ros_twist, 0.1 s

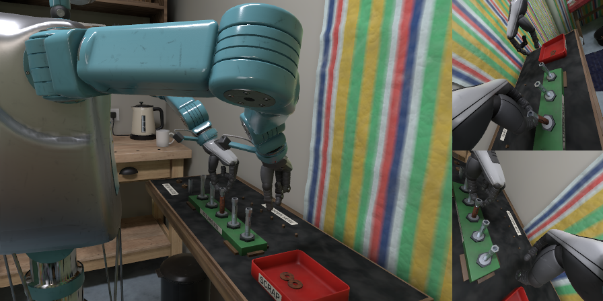R 462 -201 146, 1 0 -100, 87 49 0, 13, tips 15 27 125, 15 67 126, 7 43 74. L 431 10 117, 0 1 -100, -67 74 1, 4, tips 15 -33 124, 16 -59 125, 7 -44 63. Base. Camera 37 -815 422, 43 88 -21, 90 -43 4

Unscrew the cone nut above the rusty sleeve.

right_twist: {linear: {x: 0.000, y: 0.000, z: 0.000}, angular: {x: 0.00, y: 0.00, z: 0.00}}
right_gripper: {position: 0.014}
right_thumb: {thumb_x: 0.000, thumb_y: 0.000, thumb_z: 0.000}
right_index: {index_x: 0.000, index_y: 0.000, index_z: 0.000}
right_middle: {middle_x: 0.000, middle_y: 0.000, middle_z: 0.000}
left_twist: {linear: {x: 0.006, y: 0.003, z: 0.001}, angular: {x: 0.01, y: 0.03, z: 1.97}}
left_gripper: {position: 0.000}
left_thumb: {thumb_x: 0.000, thumb_y: 0.000, thumb_z: 0.000}
left_index: {index_x: 0.000, index_y: 0.000, index_z: 0.000}
left_middle: {middle_x: 0.000, middle_y: 0.000, middle_z: 0.000}
cmd_vel: {linear: {x: 0.000, y: 0.000}, angular: {z: 0.00}}
